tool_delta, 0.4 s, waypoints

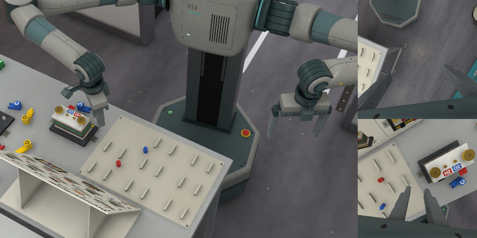R -238 1309 933, -1 100 1, -43 -1 90, 33. L 365 1187 802, 0 100 0, 100 0 8, 128. Base. Camera 2279, 2 81 58, 100 -2 0

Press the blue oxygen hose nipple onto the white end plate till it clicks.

R387386555501500554500 L500501501500500500500 B500500500
